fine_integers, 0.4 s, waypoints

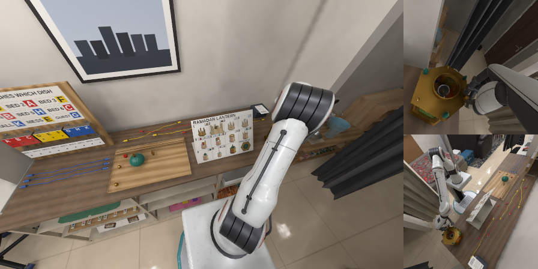R 425 -551 952, 0 0 -100, -42 -91 0, 7, tips 18 53 177, 36 81 179, 12 83 177, -14 58 88, -31 58 79. Base. Head -15 48. Camera 17 134 1597, 65 -17 -74, -26 -97 0
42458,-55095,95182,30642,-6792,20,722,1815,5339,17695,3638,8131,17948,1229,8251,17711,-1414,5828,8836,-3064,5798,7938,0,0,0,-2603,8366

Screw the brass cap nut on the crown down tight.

42480,-55064,95021,30648,-6800,17,0,2918,7037,17083,2656,7521,17519,689,6885,17513,-1426,5774,8802,-3048,5801,7899,0,1,1,-2613,8367
